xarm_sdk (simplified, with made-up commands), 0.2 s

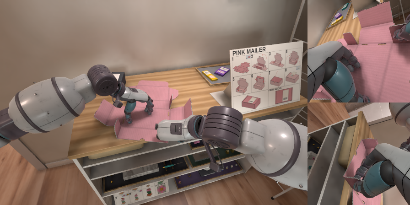R 590 -63 43, 61 -7 -79, 11 99 0, 0, tips 21 50 153, 30 69 154, 5 69 154. L 704 66 22, 1 0 -100, -60 80 0, 79, tips 21 -9 153, 30 -109 155, 6 -108 154. Base. Head 0 41. Camera 225 0 513, 76 0 -65, 0 -100 0
right.set_servo_cartesian([590.5, -62.8, 43.3, -179.8, 37.9, 173.9])
right.set_gripper_position(0)
right.move_thumb(21.3, 49.5, 152.8)
right.move_index(29.6, 68.8, 154.1)
right.move_middle(5.4, 68.5, 154.0)
left.set_servo_cartesian([704.4, 65.9, 22.5, -179.9, 0.3, -143.1])
left.set_gripper_position(565)
left.move_thumb(21.2, -8.9, 153.1)
left.move_index(29.6, -109.4, 154.6)
left.move_middle(5.5, -107.5, 153.9)
base.move(0.0, 0.0, 0.0)
head.move(0.0, 40.9)

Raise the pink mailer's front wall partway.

right.set_servo_cartesian([600.1, -62.7, 46.2, -179.7, 32.0, 174.0])
right.move_thumb(22.4, 60.0, 149.4)
right.move_index(29.5, 63.4, 152.2)
right.move_middle(6.1, 64.7, 152.1)
left.set_servo_cartesian([703.6, 68.3, 4.2, -182.6, 0.4, -143.1])
left.set_gripper_position(585)
left.move_thumb(21.3, -8.1, 153.2)
left.move_index(29.6, -109.5, 155.0)
left.move_middle(5.6, -108.5, 153.9)
base.move(0.1, 0.0, 0.0)
